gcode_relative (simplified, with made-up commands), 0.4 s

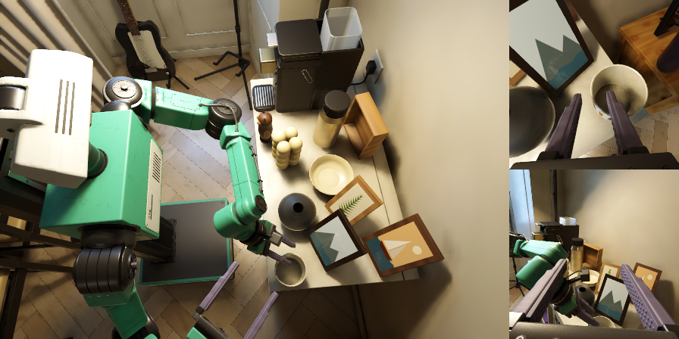R 358 -251 1104, 65 76 -7, 76 -65 1, 80. L 451 -175 856, 59 -29 -75, -40 -91 3, 36. Camera 386 -267 1697, -1 38 -92, 100 -8 -4

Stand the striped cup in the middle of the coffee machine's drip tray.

T2 G91 G1 X22.2 Y-11.1 Z-29.1
